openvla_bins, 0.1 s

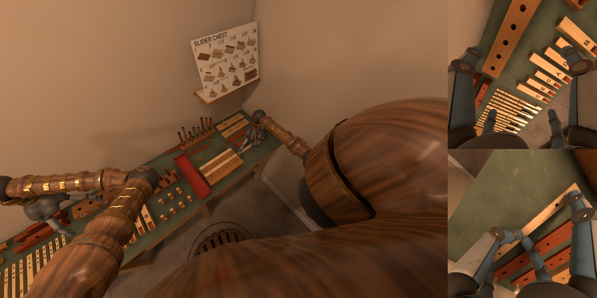R 214 -45 1149, 0 55 83, -62 -66 43, 2, tips 0 -12 178, 121 0 175, 0 10 177, -121 0 175. L -704 281 696, 0 56 83, 91 -35 24, 195, tips 0 110 179, 110 0 179, 0 -110 179, -110 0 179. Base. Head -25 56. Camera 1716, 0 -55 -83

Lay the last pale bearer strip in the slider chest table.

128 128 127 128 128 128 0 128 128 128 127 128 129 128 128 128 129 128 128 128 128 128 128 128 128 255 128 128 128 128 128 128 128 128 128 128 128 128 128 128 128 128 128
